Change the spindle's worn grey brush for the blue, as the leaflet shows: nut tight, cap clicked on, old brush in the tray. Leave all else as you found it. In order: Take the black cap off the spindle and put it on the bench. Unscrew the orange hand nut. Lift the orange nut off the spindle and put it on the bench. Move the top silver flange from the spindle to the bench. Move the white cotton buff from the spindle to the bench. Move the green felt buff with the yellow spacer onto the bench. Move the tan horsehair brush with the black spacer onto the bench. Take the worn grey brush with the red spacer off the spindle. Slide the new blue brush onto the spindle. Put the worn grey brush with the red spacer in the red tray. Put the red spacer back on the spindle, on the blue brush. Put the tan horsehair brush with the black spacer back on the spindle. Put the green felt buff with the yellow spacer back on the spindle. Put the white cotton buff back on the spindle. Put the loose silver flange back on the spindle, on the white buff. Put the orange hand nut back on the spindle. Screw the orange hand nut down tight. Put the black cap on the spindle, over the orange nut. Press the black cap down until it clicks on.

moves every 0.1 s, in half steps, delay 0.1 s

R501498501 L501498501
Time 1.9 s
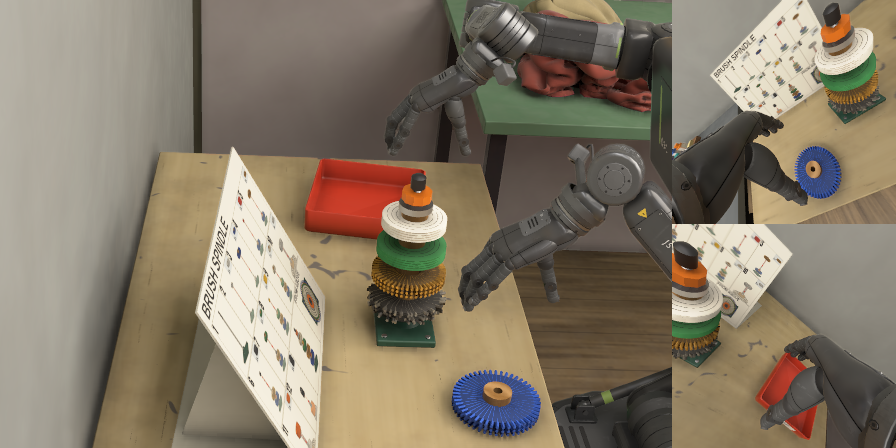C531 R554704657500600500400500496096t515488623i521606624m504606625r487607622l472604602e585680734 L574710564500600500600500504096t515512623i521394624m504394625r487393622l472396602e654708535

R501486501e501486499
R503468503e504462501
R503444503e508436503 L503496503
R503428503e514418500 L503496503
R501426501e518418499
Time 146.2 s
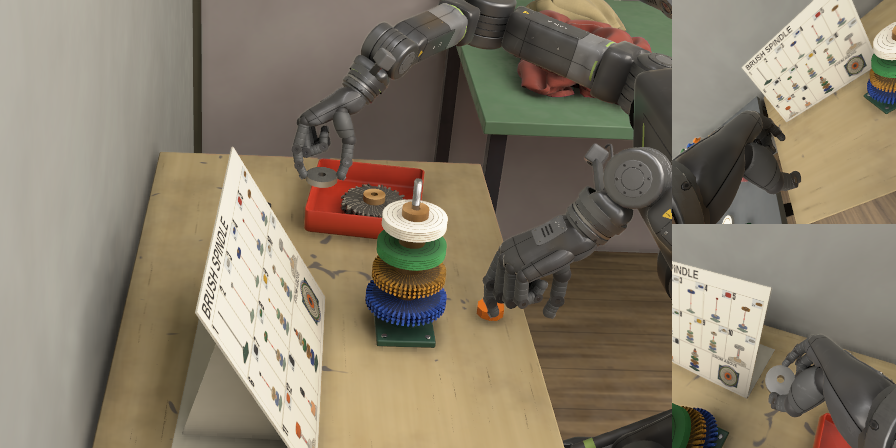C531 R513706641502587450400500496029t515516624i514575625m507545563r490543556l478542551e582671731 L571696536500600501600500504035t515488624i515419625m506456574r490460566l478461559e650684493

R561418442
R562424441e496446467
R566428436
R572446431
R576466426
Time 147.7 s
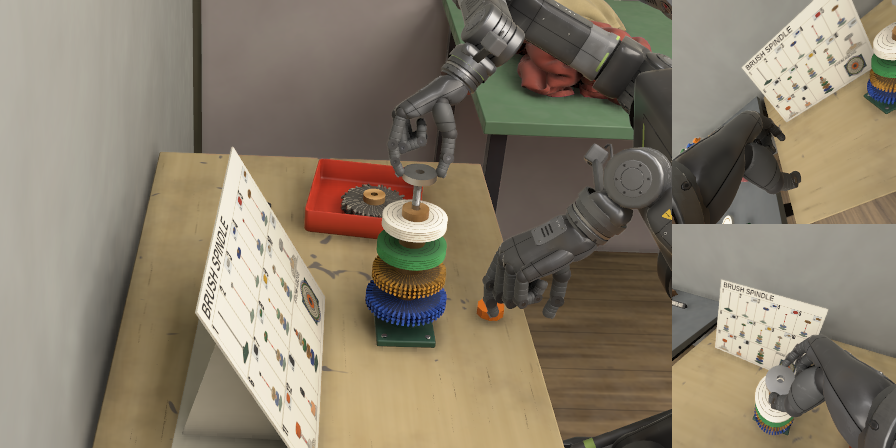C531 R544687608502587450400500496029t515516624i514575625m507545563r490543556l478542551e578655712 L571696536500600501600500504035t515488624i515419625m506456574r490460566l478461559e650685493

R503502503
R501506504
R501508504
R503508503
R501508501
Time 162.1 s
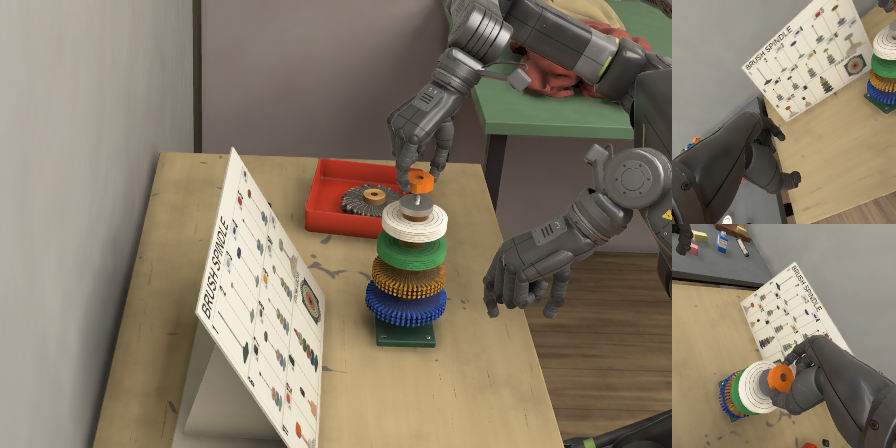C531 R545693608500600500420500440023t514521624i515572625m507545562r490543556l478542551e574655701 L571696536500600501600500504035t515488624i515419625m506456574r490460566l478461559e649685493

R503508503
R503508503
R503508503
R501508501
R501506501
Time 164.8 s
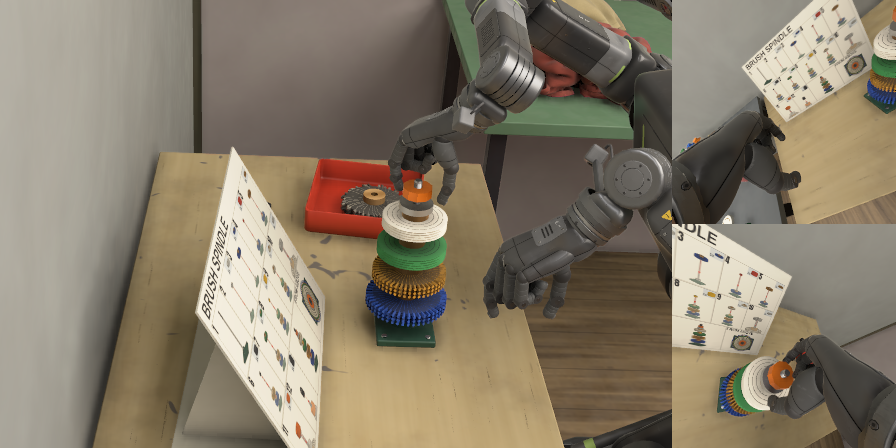C531 R548696608500600500413500549037t515512624i515585625m507543573r490539563l478540558e579644675 L571696536500600501600500504035t515488624i515419625m506456574r490460566l478461559e649685493

R569496499500486500500
R550498482500486500500i501490501r500501501
R527498462500484500500i502488501r500501501l501499501
R504498448500484500500i503490500r500501501
R480500446500484500500i503496500
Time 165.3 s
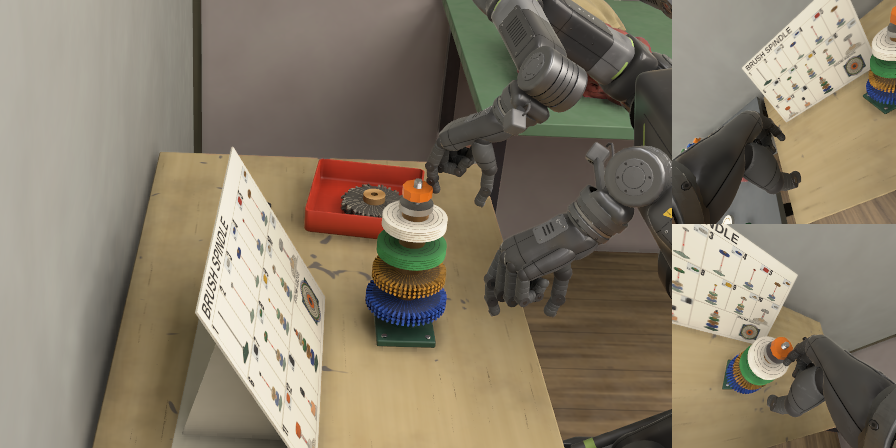C531 R559695603499600500408499539032t515512625i514576625m507543574r490540566l479539560e581643672 L572696536500600501600500504035t515488624i515419625m506456574r490460566l478461559e649685493

R466502463499484499500i502501500
R456500493499484499500i500503500
R460498525500484500500i499504500
R476496552499486501500i499504500
R499498564499486501500i499504500
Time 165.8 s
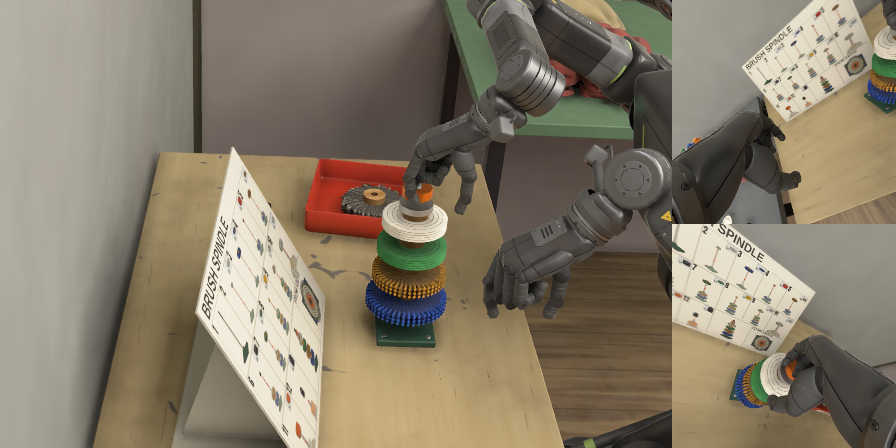C531 R550696601500600500403500525032t515513625i518576625m507543574r490540566l479539560e579645675 L571696535500600501600500504035t515488624i515419625m506456574r490460566l478461559e649685493

R518498572500488500500i496506500
R540498565501490499500
R554496534501488499500i496487500
R549498496503488500500i499486500
R535500465500486500500i500490500
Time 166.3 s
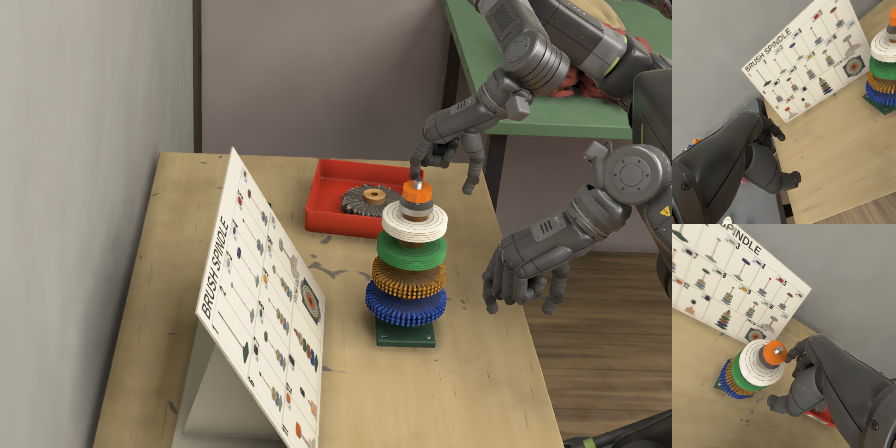C531 R557695612500600500401500515036t515512625i513583625m507543574r490540566l479539560e579644687 L572696537500600500600500504035t515488624i515419625m506456574r490460566l478461559e649685493

R516500451500486500500
R497500446499484499500
R479502459500486500500i501503501
R463500480500486500500i501504501
R458498511500486500500i501504500
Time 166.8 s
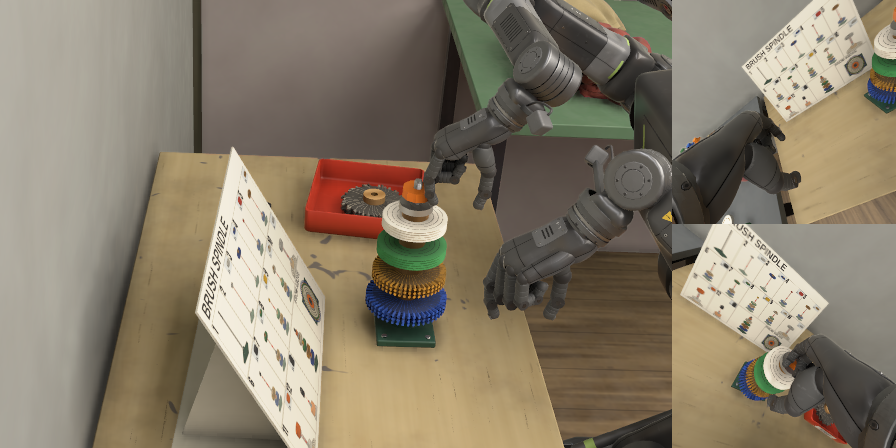C531 R555696601500600501400500502033t515513625i515578626m507543574r490540566l479539560e578645681 L571696535500600501600500504035t515488624i515419625m506456574r490460566l478461559e649685493

R465498541499486499500
R477498562499486501500i499505500
R497498576500488500500i498507500
R520498571500490500500i496497500
R542498545500488500500i497488500
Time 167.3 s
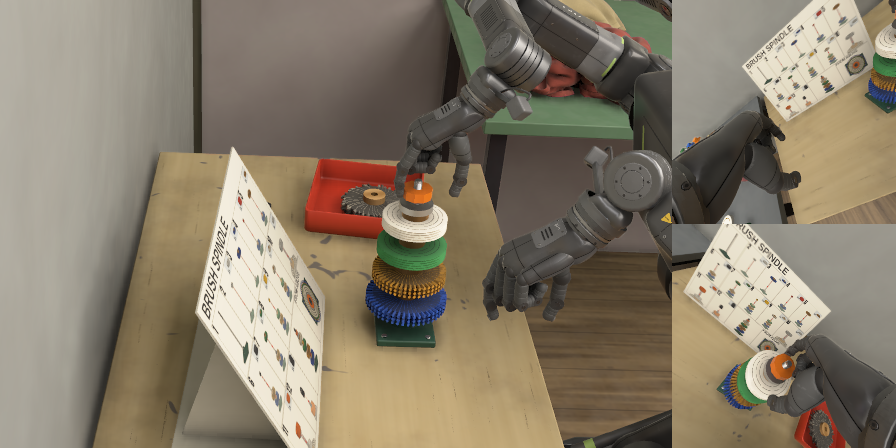C531 R551696613500600499401500489040t515513625i516593625m507543574r490540566l479539560e577648697 L571696536500600500600500504035t515488624i515419625m506456574r490460566l478461559e648685493

R548498508501488501500i498486500e508486511
R545498477501486499500i499487500e503490486
R534498458501486499500i501490500e497496469
R517500446500484500500e493504459
R494502452500484500500i501502500e493506465
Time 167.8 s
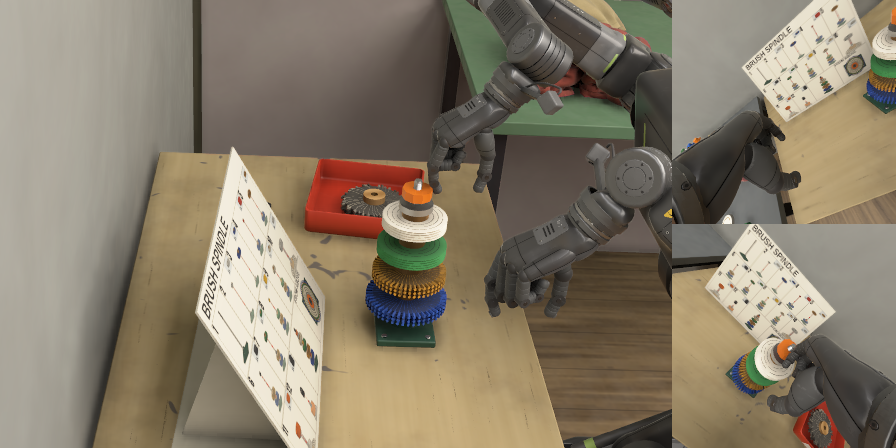C531 R559696609500600500403500478031t515513625i514575625m507543574r490540566l479539560e577647694 L572696536500600501600500504035t515488624i515419625m506456574r490460566l478461559e650685493

R472500469499484499500i501505500
R459498499499486499500i501505500
R456498530500486500500i500504501
R465498552499486501500i499504501
R476498569500490503500i498507500
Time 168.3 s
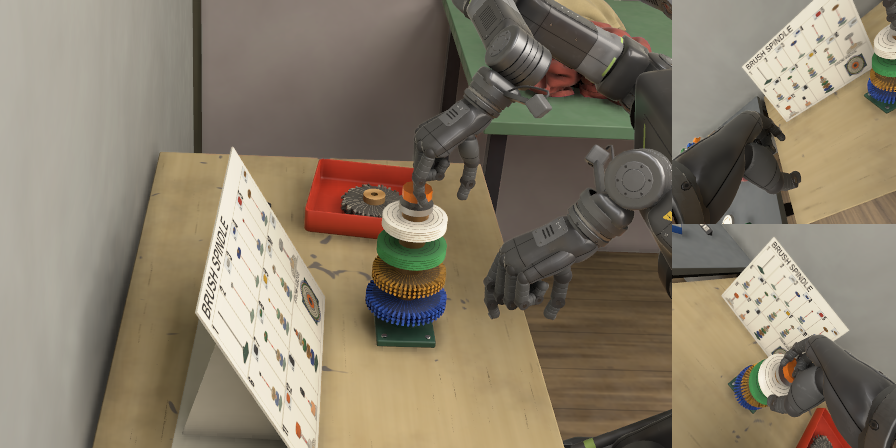C531 R551696606500600499407500463036t515513625i520584626m507543574r490540566l479539560e575651697 L572696535500600501600500504035t515488624i515419625m506456574r490460566l478461559e649685493

R494500576501492501500i495499499
R524500558501490499500i496487500
R544498524500486500500i497485500
R551496492500486500500i499487500
R544498467500486500500
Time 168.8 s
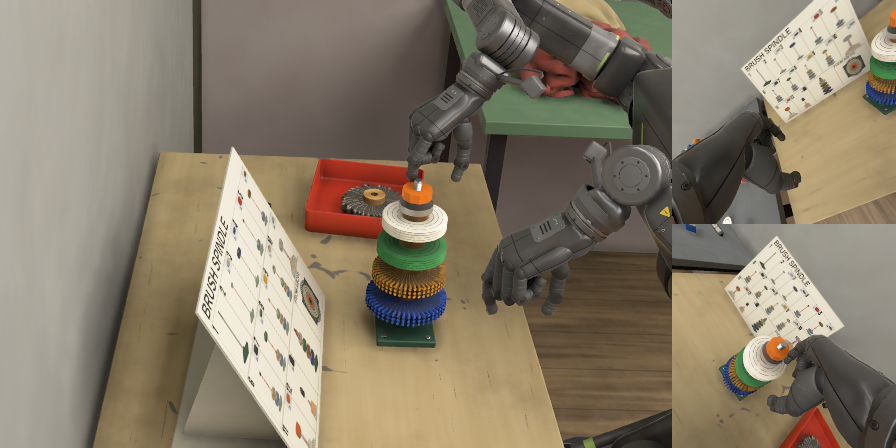C531 R555696618500600500411499455034t515512625i513579625m507543574r490540566l479539560e577653709 L571696537500600500600500504035t515488624i515419625m506456574r490460566l478461559e650684493

R534500452501484499500i501498500
R511502452501484499500
R483502460500486500500i501505501
R462498484500486500500i501505501
R449498514500486500500
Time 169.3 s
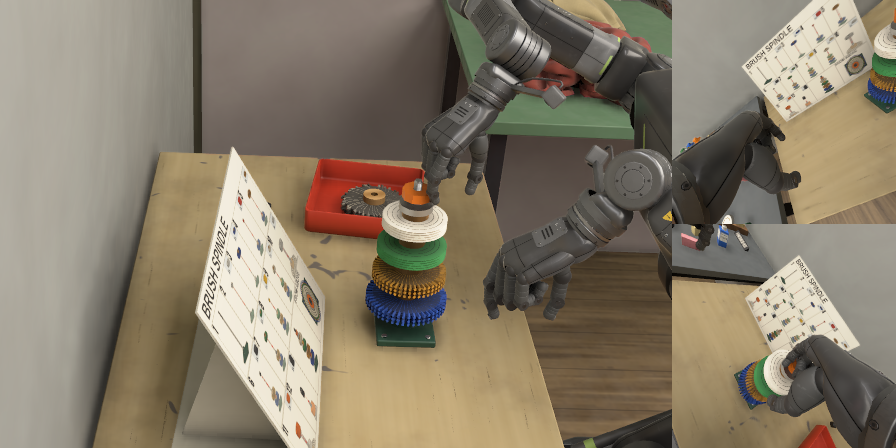C531 R555697607500600501418500443032t515513625i516577626m507543574r490540566l479539560e575654701 L571696535500600501600500504035t515488624i515419625m506456574r490460566l478461559e649685493

R450498538499486501500i499505500
R459498561499488501500i498505500
R479500569500490500500i497496499
R511498559500488500500i497488500
R535496535500486500500i498485500
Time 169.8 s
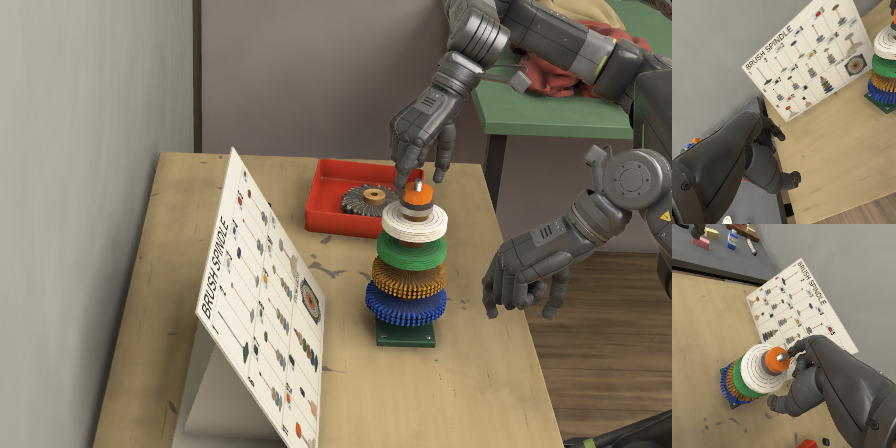C531 R547697619500600500425500433039t515513625i514590625m507543574r490540566l479539560e576660713 L571696536500600500600500504035t515488624i515419625m506456574r490460566l478461559e649685493

R549496507500486500500i500486500e507494513
R552498482500486500500e501490493
R548500463500484500500i502496500
R527502456501484499500i501502500
R497502458501484499500i501504501
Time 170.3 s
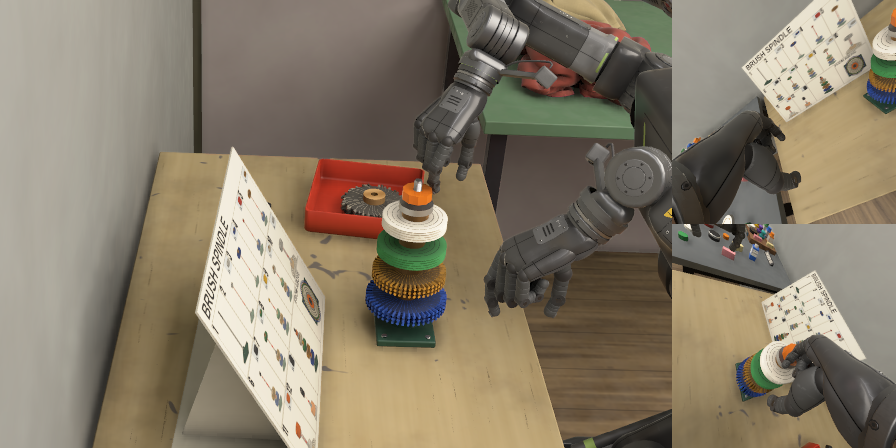C531 R557697614500600500434500425032t515513625i515575625m507543574r490540566l479539560e576659712 L572696536500600501600500504035t515488624i515419625m506456574r490460566l478461559e650684493

R465498465500486500500i500505501
R435496475500486500500i500505501
R429498486500490500500i499506500
R453498499499496501500i498505500
R486498503
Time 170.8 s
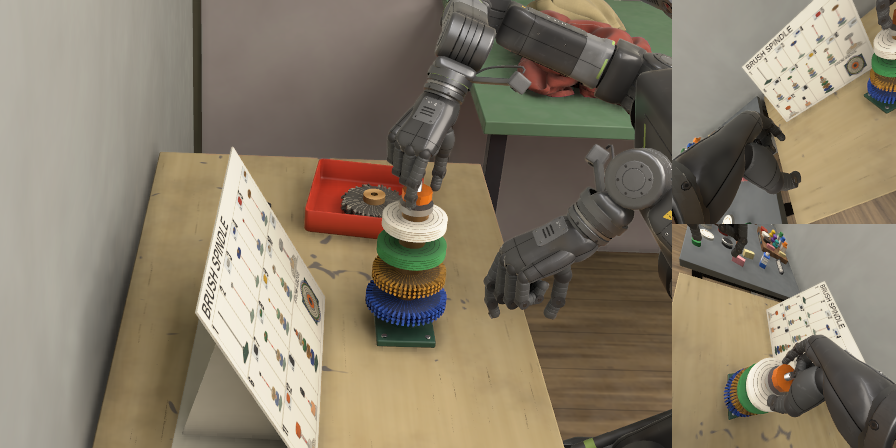C531 R545697608501600500442501418035t515513625i515582626m507543574r490540566l479539560e573663704 L571696536500600501600500504035t515488624i515419625m506456574r490460566l478461559e649685493

R503496503499500501500i500500499
Ri500499500
Ri500499500
hold
Rt500505500i500495500
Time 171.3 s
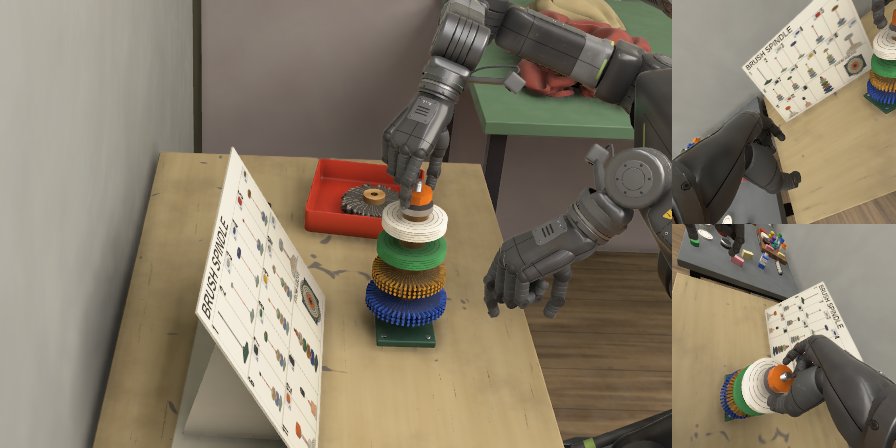C531 R545697608500600500442500418035t515513625i515581626m507543574r490540566l479539560e573663705 L571696536500600501600500504035t515488624i515419625m506456574r490460566l478461559e650684493

R500500503t500510500i500490500
Rt499511500i500488500
Rt499504500i500495500
Rt500508498i501491498m500500499r500500499l500500499
Rt502523493i503477493m500500497r500500497l500500497
Rt504536487i506465486l501500497
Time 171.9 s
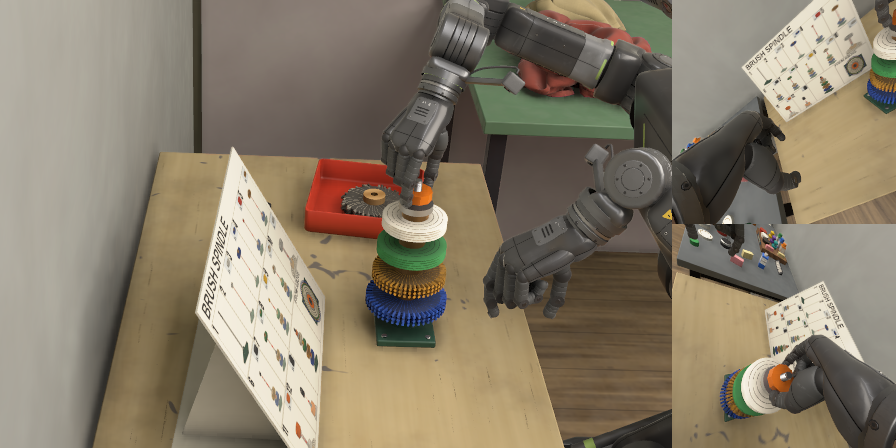C531 R544697608500600500442500418023t515520625i515573625m507543573r490540565l479539559e572663705 L571696536500600501600500504035t515488624i515419625m506456574r490460566l478461559e650685493

Rt504536487m500500497r500500497
R503496503500512500500t504538486i507464486m500500497r500500497l501501497
R503496503500528500500m500500497
R504496501500560500500t503538486i507463485m500500497r500500497l500500498
R504496501500590500500m500500497r500500497l500500498
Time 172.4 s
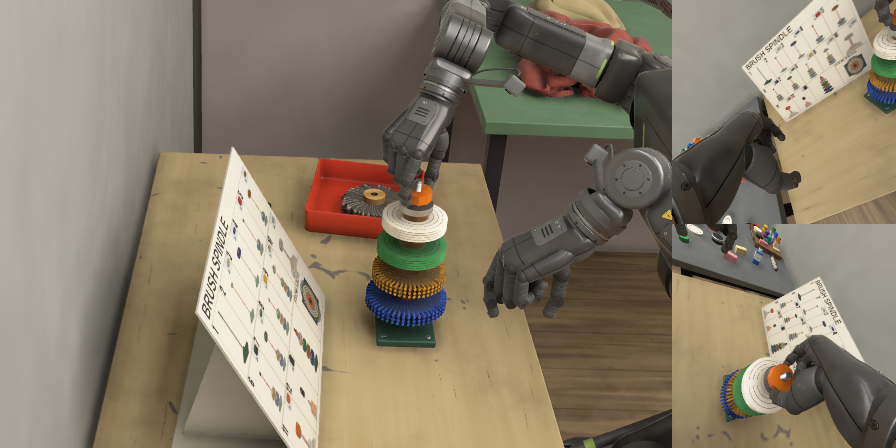C531 R545697608500600500432500427021t516522624i514572625m507543568r490540561l479540555e573659703 L571696536500600501600500504035t515488624i515419625m506456574r490460566l478461559e650685493

R503496500500606500500
R501496501501610501500m500500497r500501498l500501498e517440415
R503496503501612501500
R503496503501608501500t503531490i505470490
R503494503500572500500t501512498i502488498m500500501
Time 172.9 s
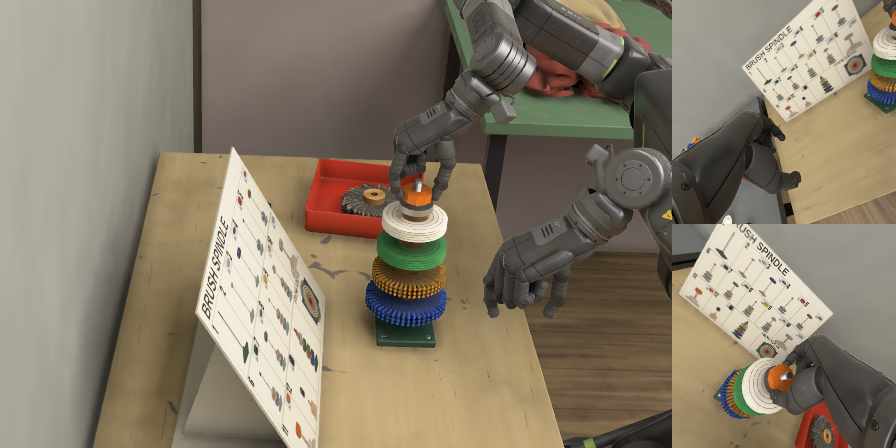C531 R544697608500600500401500510021t515522624i514572625m507544564r491541557l479540552e577647683 L571696536500600501600500504035t515488624i515419625m506456574r490460566l478461559e649685493

R503494503500532500500t500499500i500501500r500499501l500499501
R503494503t500499500
R503494503500500500500t500499500i499501500
R504496501500488500500t500498500i499501500
R503500500500470500500t500495500i500504500m500500501r500500501
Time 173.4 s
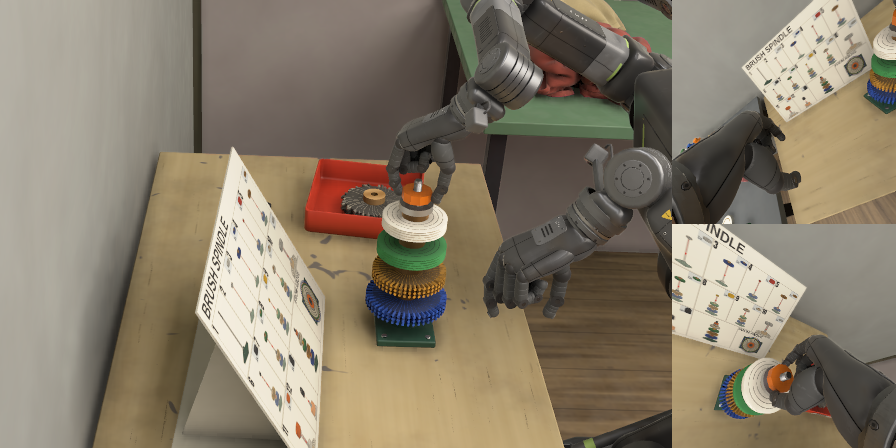C531 R545697608500600500405500532025t514519624i514575626m507544565r491540558l478539553e578646680 L571696536500600501600500504035t515488624i515419625m506456574r490460566l478461559e649685493

R501502501500440500500t501494500i501507500m500500505r500500502l500500502
R501500504500410500500m500500506r499501504l501499503
R501498504500394500500t501499500i501501500m500500506r500500505l501500504
R503498503500390500500t500504500i501497500m499500505r500500506l500500505
R501498501499390499500t500510500i500491500r500500504
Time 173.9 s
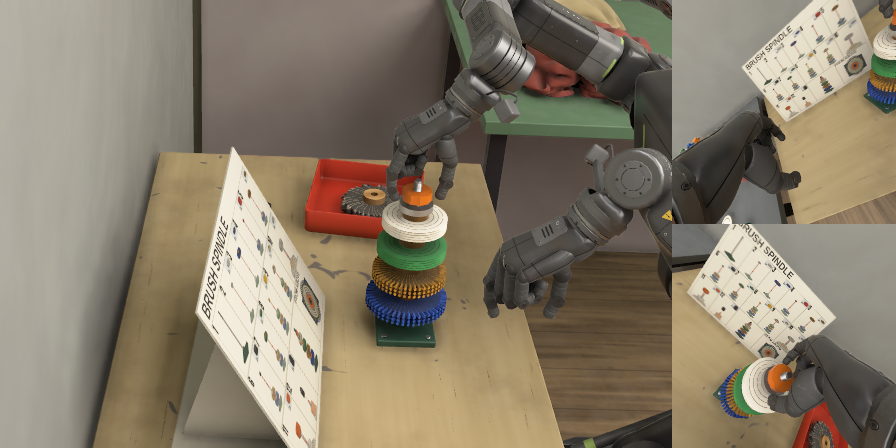C531 R545697608500600501406501466033t515514624i515581626m507543572r490540563l479539557e575653698 L571696536500600501600500504035t515488624i515419625m506456574r490460566l478461559e649685493

R501498501497396500500t500512500i500488500
R500496503497428500500t500502500i500496500
Rt500514497i502487497m500500499r500500498l501500499
R501498501499504501500t500528492i503473492m500500497r500500497l501500497
R501498501499526501500t502536487i505466488r500500497
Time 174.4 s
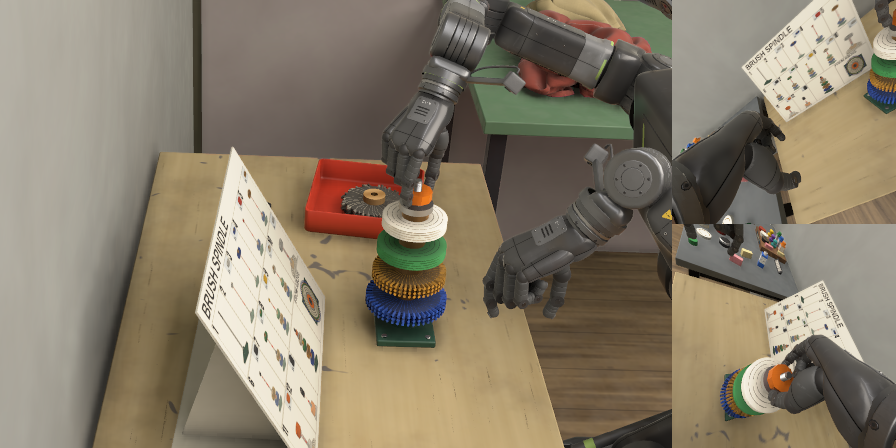C531 R545697608500600500442500419023t516520625i515573625m506543573r490540565l479539559e573662704 L571696536500600501600500504035t515488624i515419625m506456574r490460566l478461559e649685493

R501498501500556500500t501528492i503475493m500500497r500500497l501500497
R503498500500586500500t501519495i499484495m501500497r500500497
R503498500500606500500t505519495i495482495m501500497r500500497l501500498e516434434
R500498503500612500500t506520495i499481495m500500497r500500497l500500498
R500498503500612500500m500500497l500500498
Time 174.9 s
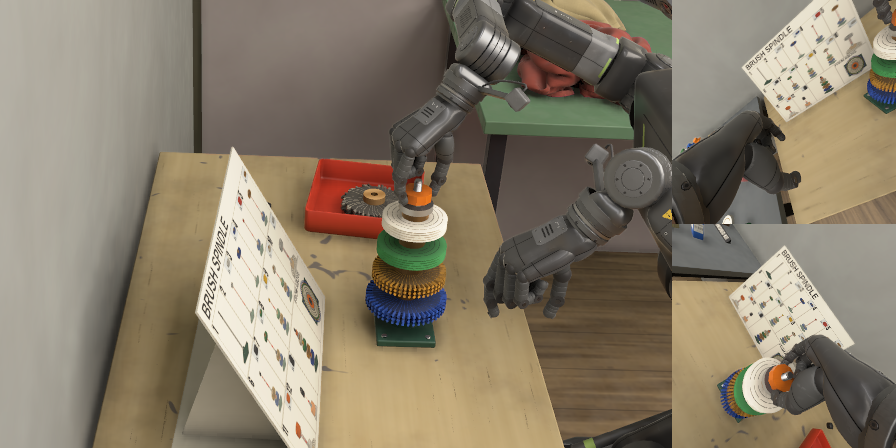C531 R545697608500600500405500470022t514521624i517573625m507543568r491540561l480539555e575650693 L571696536500600501600500504035t515488624i515419625m506456574r490460566l478461559e650685493

R500496503500610500500t503523494i501479494m500500497r500501497l500500498
R501496501501576501500t503527492i503475493m500500497l500501498
R503496503501536501500t502527492
Rt501521494i502481495m500501498r499501498l500501499
Rt501516497i501485497l500501499
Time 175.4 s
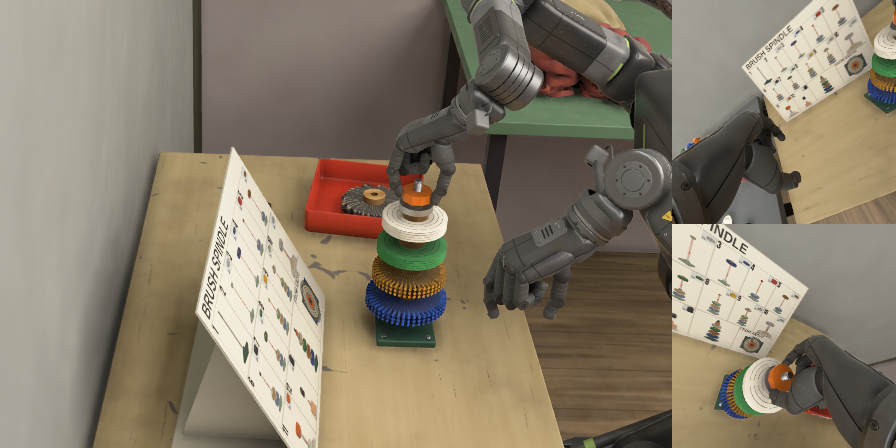C531 R545697608500600500406500533022t516521624i516573625m506543564r491541557l479540552e578646679 L571696536500600501600500504035t515488624i515419625m506456574r490460566l478461559e649685493

Rt502519495i502482495m500501499r499501499
Rt500512498i501489498r500501500
Rt500502500i500498500r500500501
R501494501500502500500t500499500i500501500m500499501l500499501
Rt500499500i500501500
R503496503499496501500t499499500i500502500
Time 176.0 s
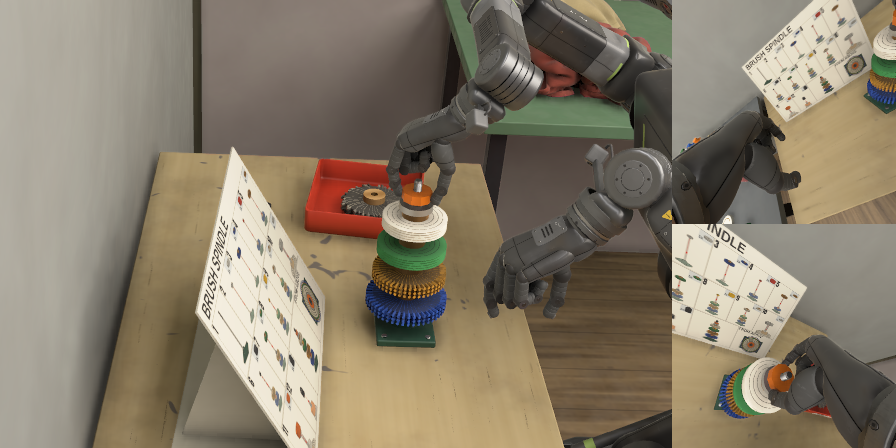C531 R545697608500600500406500534026t517519625i515575625m507544563r490541557l478540552e578646678 L571696536500600501600500504035t515488624i515419625m506456574r490460566l478461559e649685493

R503500503499482501500t500498500i500502500
R501500501500460500500t499495500i500504500m500500503r500500502l501500502
R501500501500428500500t499496500m500500506r500500504l501499504
R503498503499402499500i500502500m500500506r500499503l500499503
R501498504499390499500m500500506r500500502
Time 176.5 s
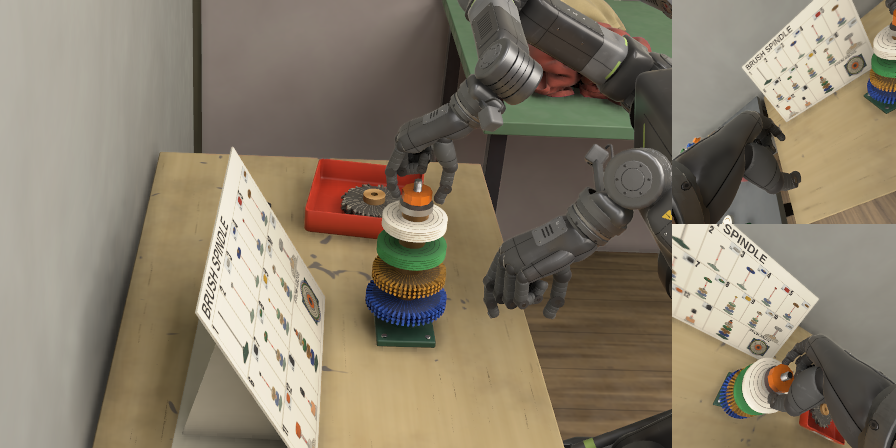C531 R545697608500600500400500498032t516515625i515579625m507543568r490541560l479539555e576649691 L571696536500600501600500504035t515488624i515419625m506456574r490460566l478461559e649685493

R501498504500388500500t499506500i500495500m500500505r500499506l500500504
R501498501499390501500t499512500i500490500l501500504
R501498501497404500500i500488500r500500504
R501496501497442500500t501506499i501494499r500501500
Rt502520495i503481495m500500497r500500497l500501498
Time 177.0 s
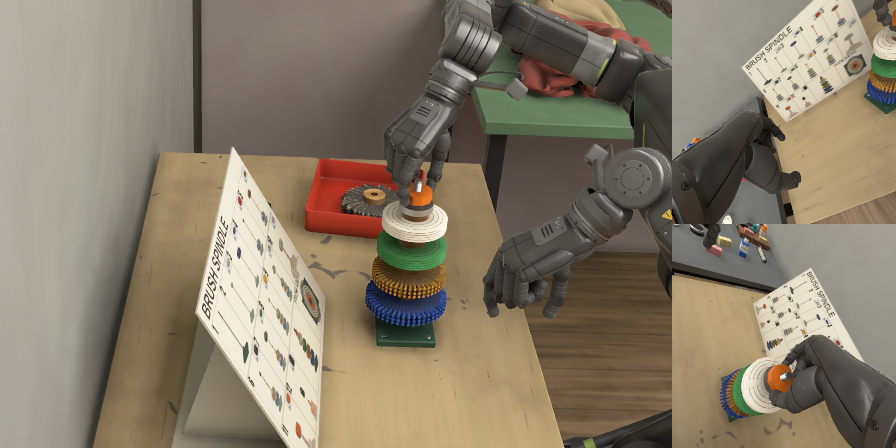C531 R545697608500600500439500421024t515520625i515574626m507543574r490540566l479539559e573662704 L571696536500600501600500504035t515488624i515419625m506456574r490460566l478461559e650685493

Rt503534488i505468488r500500497l501500497
Rt503537486i505466487m500500497r500500497l501500497
Rt503539485i505463486m500500497r500500497l501501498
Rm500500497r500500497l500500498
Rm500500497r500500497l500500498
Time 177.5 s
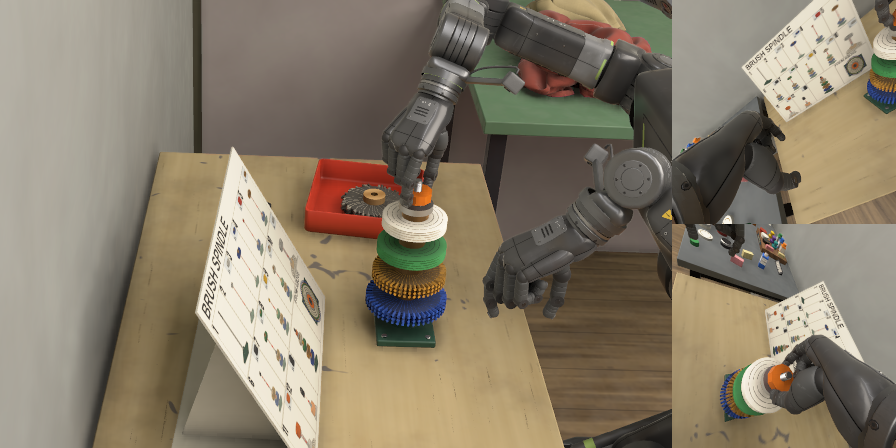C531 R545697608500600500442500418021t515522624i514572625m507543569r490540562l479540556e573662705 L571696536500600501600500504035t515488624i515419625m506456574r490460566l478461559e650684493

Rm500500497r500500497l500500498
R501496501500504500500
R501496501500516500500m500500497r500501498l500501498
R501496501500536500500
R501498501500570500500
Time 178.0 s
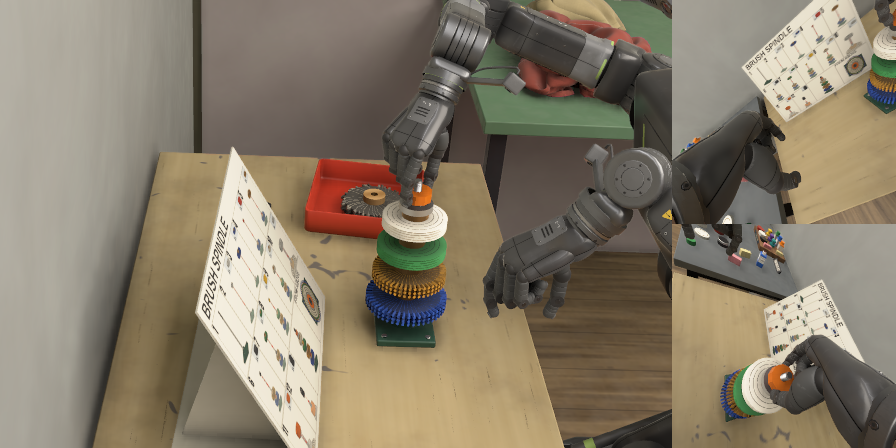C531 R545697608500600500436500423021t514522624i514572625m507543565r490541558l479540553e573660704 L571696536500600501600500504035t515488624i515419625m506456574r490460566l478461559e650685493

R501498501501596501500m500501498r499501498l500501499e514438449
R501496501501608501500
R501496501500612500500
R500496503500612500500i507463485m500501500r500502499
R501496504500600500500
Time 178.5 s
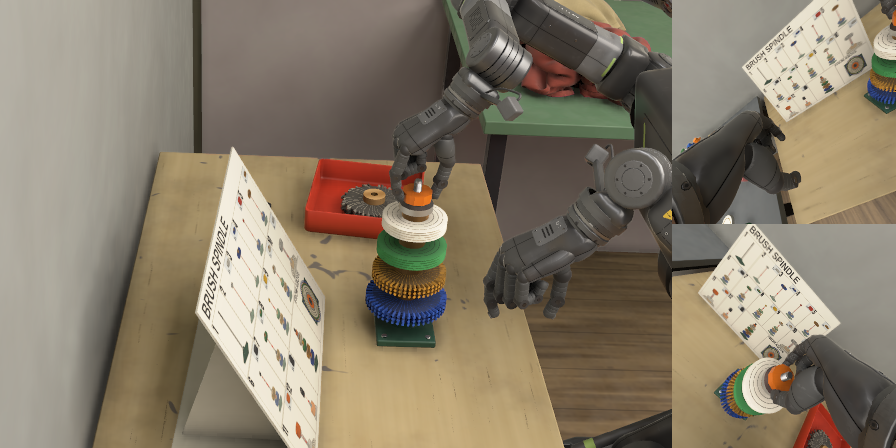C531 R545697608501600500400501497022t514522624i514573625m507544563r490542556l478542551e576647686 L571696536500600501600500504035t515488624i515419625m506456574r490460566l478461559e650684493

R503496503501560501500
hold
R501496504500504500500
hold
R503496503t504535488i506466488
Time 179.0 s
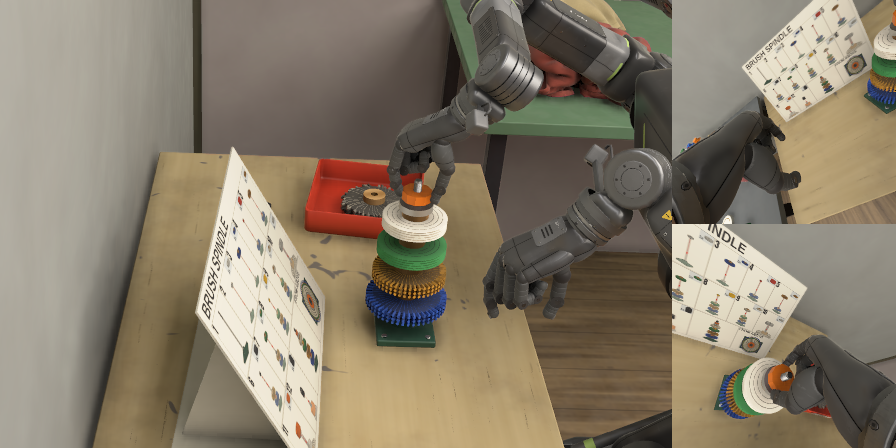C531 R544697608500600500406500533022t514522624i514572625m507545563r490543556l478542551e577646679 L571696536500600501600500504035t515488624i515419625m506456574r490460566l478461559e649685493

Rt501516496i502484496
R503494503t500499500i500501500
Rt500499500
Rt500499500i500501500
R503496503500490500500t500499500i500501500
R503498503500476500500t500497500i500503500
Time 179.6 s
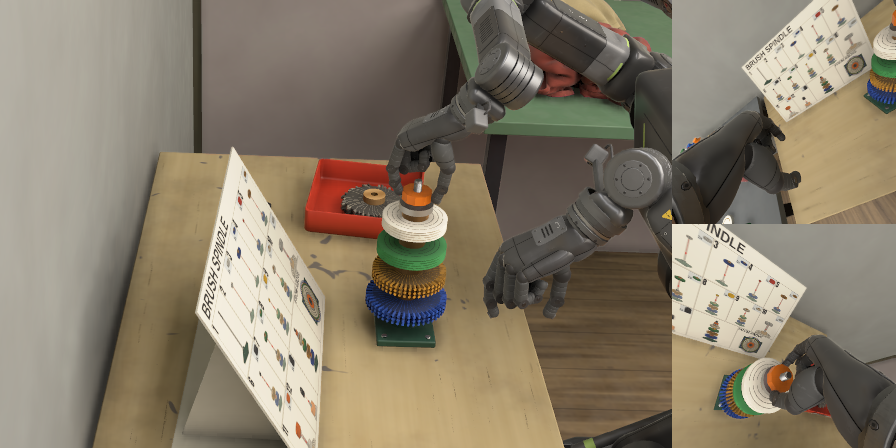C531 R545697608500600500405500533026t515519625i514575625m507545563r490543556l478542551e578646679 L571696536500600501600500504035t515488624i515419625m506456574r490460566l478461559e649684493

R501500501500448500500t500492500i501507500m500499505r500498504l500499502
R501500501499416499500t500494500m500499506r500499503l501498505
R501500504499396499500t501498500i501502500m500500506r500498507l500499504e489530591
R501498504497388500500t500503500m500499507r500498508l501499506
R503498503499390501500t500509500i500493500r500499506
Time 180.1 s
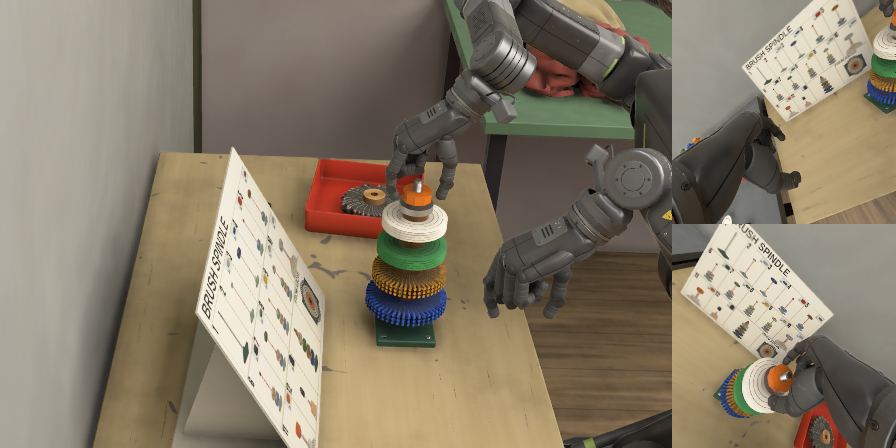C531 R545697608501600501404501470035t515513625i515581625m507544569r490541562l478540556e575652697 L571696536500600501600500504035t515488624i515419625m506456574r490460566l478461559e649685493

R501498501499392501500t500513500i500488500
R501496501497418500500i500488500
R501496501497458500500t501504499i501496499
R501496501t501519495i503483496m500500498r500500498l500500498
Rt502533489i505470490m500500497r500500497
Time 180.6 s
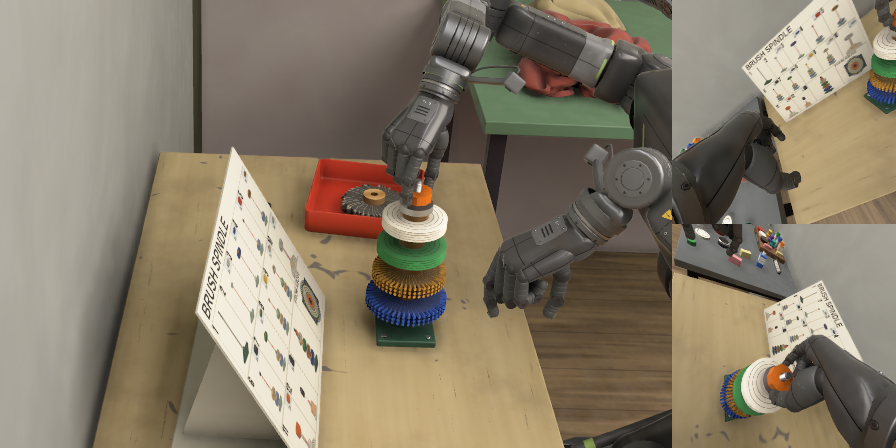C531 R545697608500600500443500418023t516521625i515574625m507543574r490540566l479539559e573662705 L571696536500600501600500504035t515488624i515419625m506456574r490460566l478461559e650685493

Rt503537486i505466487m500500497r500500497l501500497
Rt502539485i504464486m500500497r500500497
Rt503539485m500500497r500500497l501501498
R501496501500504500500m500500497r500500497l500500498
R501496501500516500500t505538485m500500497r500500497l500500498
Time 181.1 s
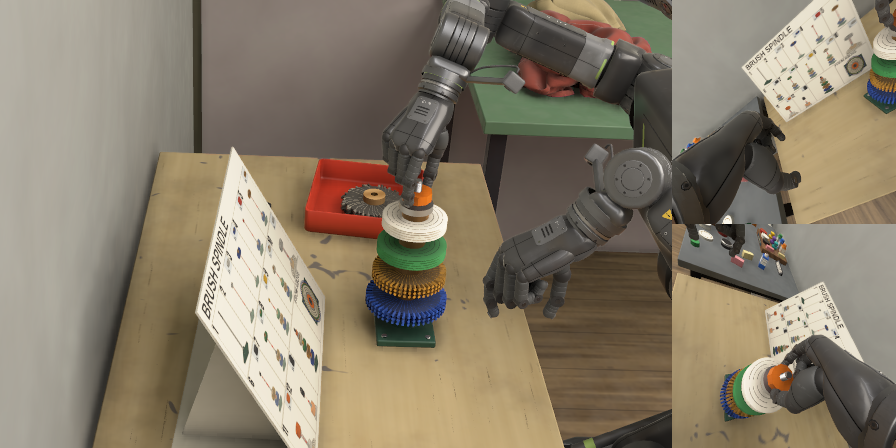C531 R545697608500600500442500418020t514522625i517572625m507543569r490540561l479540555e573662705 L571696536500600501600500504035t515488624i515419625m506456574r490460566l478461559e650685493

R503498500500534500500
R503498500500566500500m500500497r500501497l500501498
R501498501500594500500
R500498500501608501500
R500498500501612501500t508538485m500501498r500501498l500501498
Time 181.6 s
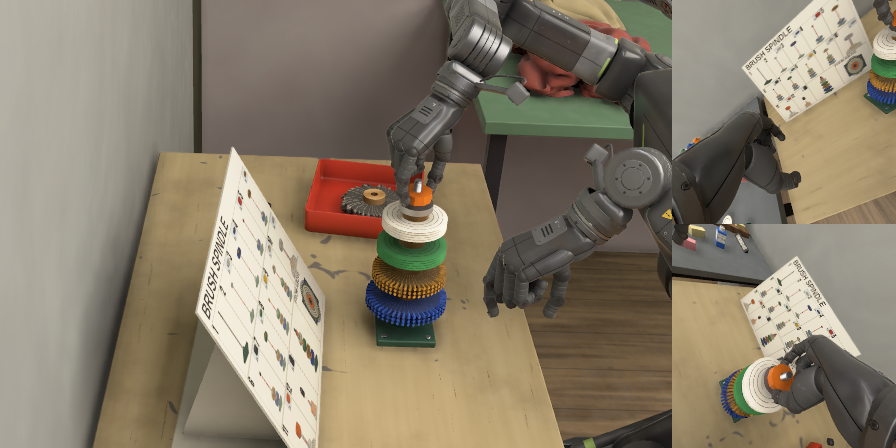C531 R545697608501600500410500457020t513523624i518573625m507543565r490541558l479541553e575651696 L571696536500600501600500504035t515488624i515419625m506456574r490460566l478461559e650685493

R501498501501614501500
R500498503500602500500
R501496501501566501500t509538485m500501499r499502499
hold
R501496504500506500500
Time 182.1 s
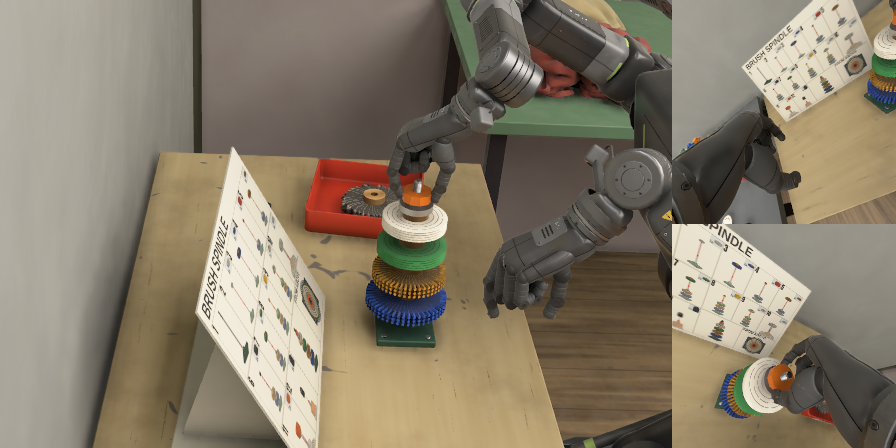C531 R545697608500600500405500532021t513523624i518573625m507545563r490543556l478542551e578646679 L571696536500600501600500504035t515488624i515419625m506456574r490460566l478461559e649685493

hold
Rt508537486
R501496501t503519496i500482496
Rt499500500i500500501
Rt499499500i500501500
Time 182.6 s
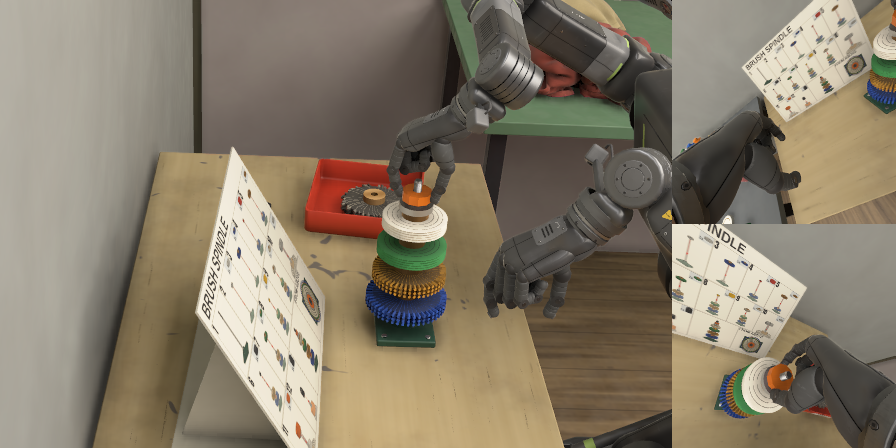C531 R545697608500600500405500533022t515522625i517573626m507545562r490543555l478542551e578646679 L571696536500600501600500504035t515488624i515419625m506456574r490460566l478461559e649685493

R501496501t500499500i501501500
R501498501500492500500t500499499i501501499
R503498503500478500500t500498500i500503500
R503500503500450500500t501491500i499508500m500499505r500499502l500499501e497500542
R503500503500418500500t501493500i498507500m500499506r500498506l501498506
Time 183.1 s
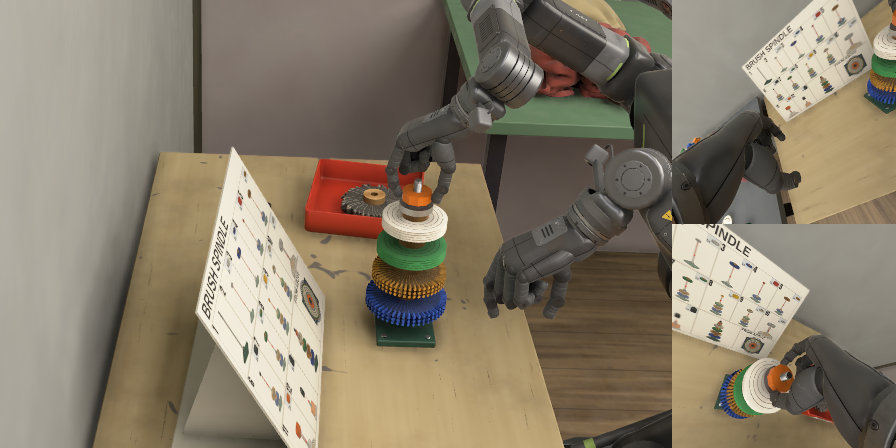C531 R545697608500600500403500522028t514518625i518577626m507545562r490543556l478542551e577646683 L571696536500600501600500504035t515488624i515419625m506456574r490460566l478461559e649685493

R501498504500398500500t501497500i498503500m500500506r500498504l500499504
R501498504499390499500t500502500m499500508r500499507l501499507
R500498503499390499500t500508500i499494500r500499506
R501498501499392501500t500513500i499489500
R501496501499416501500i500488500m500500501
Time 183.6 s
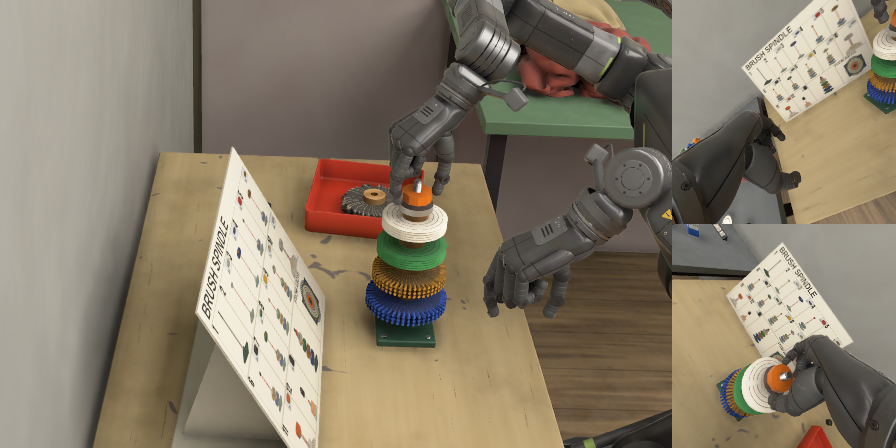C531 R545697608501600501422501438029t515518625i515579626m506544574r490540565l479539559e574658703 L571696536500600501600500504035t515488624i515419625m506456574r490460566l478461559e649685493

R501496501497456500500t500502499i500497499
R501496501t500513496i502487496m500500498r500500498l500500498
R501496501500498500500t501528491i504474492m500500497r500500497
Rt503537487i505467488m500500497r500500497l501500497
Rt502536487m500500497r500500497
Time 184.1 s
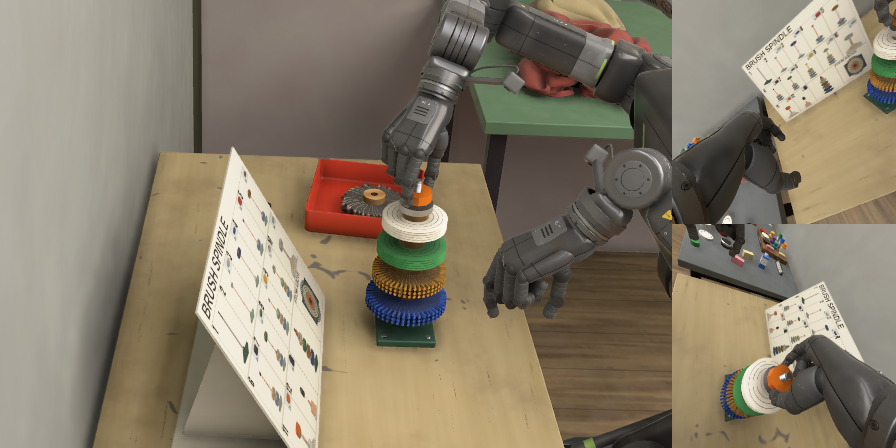C531 R545697608500600500443500418022t516521624i516572625m506544572r490540564l479539558e573661705 L571696536500600501600500504035t515488624i515419625m506456574r490460566l478461559e650684493

Rt503538486i502465487m500500497r500500497l501501497
R504496499500502500500t506538486i498466486m500500497r500500497
R503496500500514500500t509538486m500500497r500500497l500500498
R500498503500532500500t510539485m500500497r500501497l500500498
R501498504500564500500
